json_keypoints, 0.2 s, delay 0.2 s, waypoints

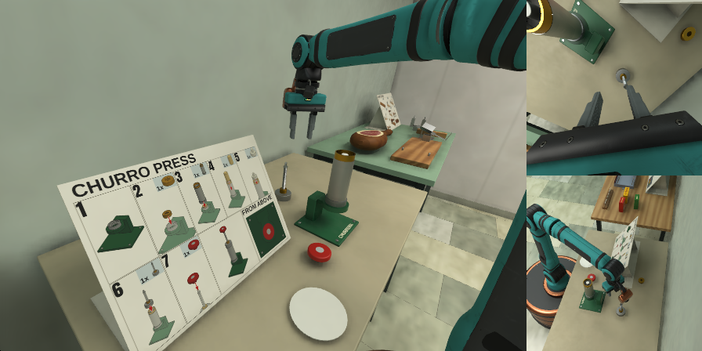R 621 -133 246, 0 0 -100, 48 87 0, 44. Base. Camera 122 420 435, 70 -58 -41, -62 -79 5
{"arm": {"points": [621.0, -132.7, 365.9, 605.3, -160.6, 246.0, 636.1, -105.0, 245.9]}, "base": [0.0, 0.0, 0.000]}

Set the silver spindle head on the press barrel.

{"arm": {"points": [668.6, -131.5, 316.0, 662.7, -162.8, 196.0, 674.2, -100.6, 195.9]}, "base": [-0.3, 0.0, 0.000]}
